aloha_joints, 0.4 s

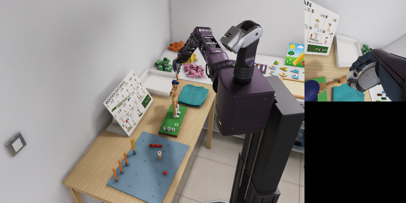R joints -12 100 -66 62 10 5 151, 182 -732 347, 0 5 -100, 35 -94 -4, 14, tips 12 24 104, 20 51 105, 5 52 105, -8 36 47, -18 35 42. Torso joints 922. Base. Camera 392 758 1335, -1 -77 -63, -99 8 -8
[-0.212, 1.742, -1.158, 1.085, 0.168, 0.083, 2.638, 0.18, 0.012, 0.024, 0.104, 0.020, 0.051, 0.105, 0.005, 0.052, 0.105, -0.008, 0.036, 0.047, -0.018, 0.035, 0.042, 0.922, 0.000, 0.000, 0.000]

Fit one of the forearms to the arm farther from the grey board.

[0.077, 1.704, -1.382, 1.039, 0.226, 0.137, 2.436, 0.00, 0.014, 0.034, 0.102, 0.019, 0.045, 0.104, 0.005, 0.047, 0.103, -0.008, 0.037, 0.046, -0.018, 0.035, 0.043, 0.922, 0.000, 0.000, 0.000]
